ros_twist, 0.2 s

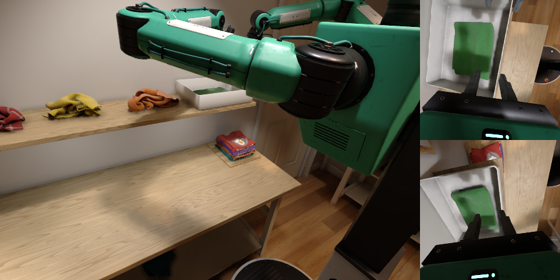R 617 -91 553, 21 10 -97, -98 7 -20, 40. L 627 55 551, 17 -31 -93, -98 7 -20, 41. Base. Camera -134 636 757, 69 -52 -51, -57 -82 7

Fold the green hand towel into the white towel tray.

right_twist: {linear: {x: -0.167, y: 0.000, z: 0.034}, angular: {x: -0.01, y: 0.09, z: 0.00}}
right_gripper: {position: 0.042}
left_twist: {linear: {x: -0.166, y: 0.033, z: 0.030}, angular: {x: 0.02, y: 0.05, z: 0.00}}
left_gripper: {position: 0.043}
cmd_vel: {linear: {x: 0.000, y: 0.000}, angular: {z: 0.00}}
